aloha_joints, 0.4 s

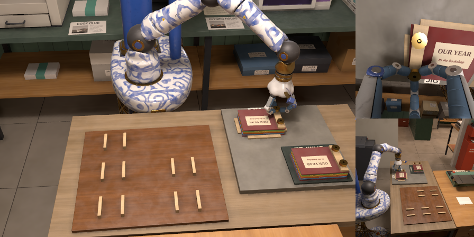R joints -72 46 -25 78 20 60 163, 365 464 62, 0 0 -100, -50 -87 0, 20, tips 0 -18 132, 16 9 132, -16 9 132. Torso joints 573. Base. Camera 1400 -69 995, -74 12 -66, 16 99 0
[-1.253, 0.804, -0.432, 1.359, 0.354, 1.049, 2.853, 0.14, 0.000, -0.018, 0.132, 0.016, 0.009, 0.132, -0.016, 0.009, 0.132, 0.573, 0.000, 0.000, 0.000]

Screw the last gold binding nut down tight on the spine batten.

[-1.224, 0.799, -0.383, 1.352, 0.311, 1.047, 2.663, 0.16, 0.000, -0.019, 0.132, 0.018, 0.009, 0.132, -0.017, 0.009, 0.132, 0.573, 0.000, 0.000, 0.000]
